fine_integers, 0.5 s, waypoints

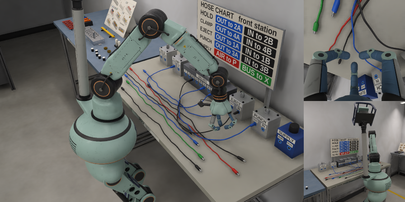R 354 -387 85, 2 -13 -99, 99 10 1, 25, tips 0 -20 132, 18 10 133, -17 10 132. Base. Camera -402 -1244 1004, 36 75 -56, 88 -48 -7
35401,-38731,8490,20368,22496,-1266,2457,0,-2027,13231,1789,1043,13278,-1730,977,13247,0,0,0

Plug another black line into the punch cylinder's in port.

35408,-38716,8456,20372,22503,-1257,2458,0,-2020,13231,1775,1044,13284,-1801,1038,13217,-228,-7247,13
